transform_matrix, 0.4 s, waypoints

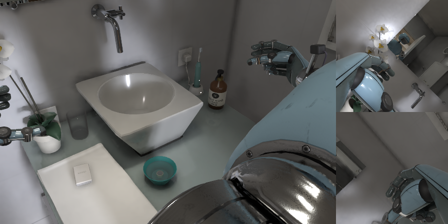R 429 -352 418, 83 54 -17, 54 -84 -2, 64, tips 16 42 128, 26 122 127, 6 122 127, -9 63 71, -21 61 63. L 483 238 435, 20 -98 -6, -97 -19 -13, 108, tips 16 -23 126, 25 -155 127, 7 -155 127, -11 -156 122, -28 -156 103. Camera -19 269 753, 65 -48 -59, -58 -81 2
right matrix: 0.155 0.540 0.827 0.429 0.074 -0.841 0.536 -0.352 0.985 -0.022 -0.170 0.418; gripper: 0.064; thumb: 0.016 0.042 0.128; index: 0.026 0.122 0.127; middle: 0.006 0.122 0.127; ring: -0.009 0.063 0.071; little: -0.021 0.061 0.063
left matrix: -0.112 -0.974 0.198 0.483 -0.087 -0.189 -0.978 0.238 0.990 -0.127 -0.064 0.435; gripper: 0.108; thumb: 0.016 -0.023 0.126; index: 0.025 -0.155 0.127; middle: 0.007 -0.155 0.127; ring: -0.011 -0.156 0.122; little: -0.028 -0.156 0.103

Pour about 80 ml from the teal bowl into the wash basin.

right matrix: 0.136 0.632 0.763 0.429 0.354 -0.751 0.558 -0.308 0.925 0.194 -0.326 0.364; gripper: 0.044; thumb: 0.016 0.057 0.128; index: 0.026 0.117 0.127; middle: 0.006 0.117 0.127; ring: -0.010 0.062 0.072; little: -0.020 0.061 0.062
left matrix: -0.112 -0.974 0.199 0.483 -0.087 -0.189 -0.978 0.238 0.990 -0.127 -0.064 0.435
